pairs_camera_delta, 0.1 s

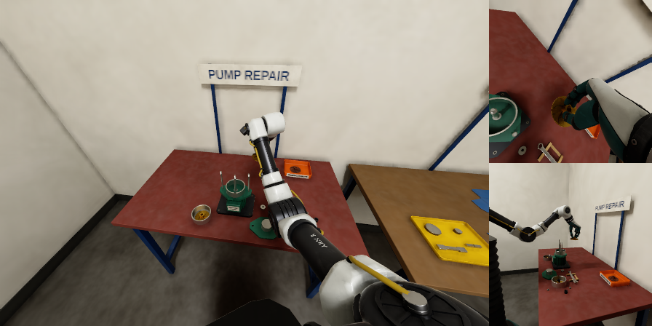R 70 -46 774, 1 79 62, -17 -61 77, 13, tips 15 34 124, 23 61 125, 6 63 125, -11 42 56, -22 41 51. Base. Camera 732, -1 -78 -62

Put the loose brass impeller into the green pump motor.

position x=-6 y=+0 z=-6 rotation rx=+0.3 ry=+0.2 rz=-0.3 grip=-13 thumb thumb_x=+2 thumb_y=+18 thumb_z=-7 index index_x=-2 index_y=-9 index_z=-3 middle middle_x=-1 middle_y=-10 middle_z=-4 ring ring_x=+0 ring_y=+0 ring_z=+0 little little_x=+0 little_y=+0 little_z=+0 | base forward=-20 left=+36 turn_left=+1.9
